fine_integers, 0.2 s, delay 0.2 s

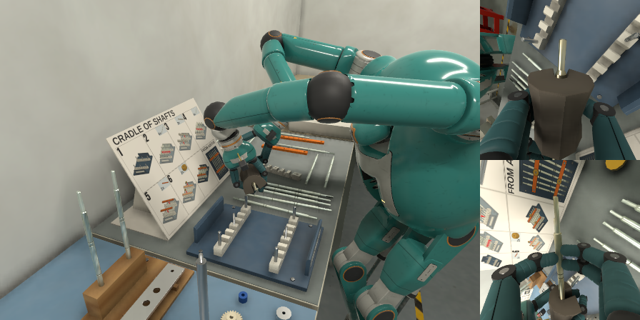R 489 -108 124, 64 3 -77, -77 1 -64, 2, tips 0 -11 129, 12 9 130, -12 9 130. L 473 16 98, -44 0 -90, 90 0 -44, 5, tips 0 12 145, 12 -10 147, -12 -10 147. Base. Camera 633 771 554, -13 -89 -43, -99 14 1
48903,-10826,12400,-18054,18083,-6205,239,0,-1079,12882,1152,856,12987,-1151,883,12997,47330,1627,9820,-19722,-19685,4477,463,0,1190,14532,1151,-963,14665,-1152,-1003,14715,0,0,0

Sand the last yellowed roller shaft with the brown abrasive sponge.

48829,-10824,12434,-17126,16972,-7358,0,0,513,11842,1151,-467,12165,-1151,-717,11719,46915,6580,9993,-18759,-18693,5905,0,0,967,14466,1151,-755,14604,-1152,-796,14671,3,1,0
